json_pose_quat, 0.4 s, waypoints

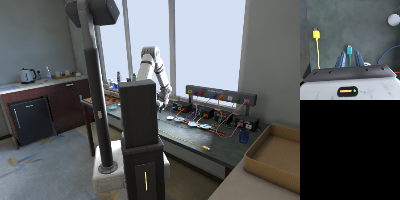R 544 -257 66, 31 21 -93, 56 -83 0, 29. Base. Camera -815 88 615, 93 -19 -30, -22 -97 -6
{"arm": {"position": [0.544, -0.257, 0.066], "rotation": [0.056, -0.938, -0.288, -0.183], "gripper": 0.029}, "base": [0.000, 0.000, 0.000]}

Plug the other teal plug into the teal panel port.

{"arm": {"position": [0.547, -0.251, 0.017], "rotation": [0.052, -0.945, -0.266, -0.184]}}
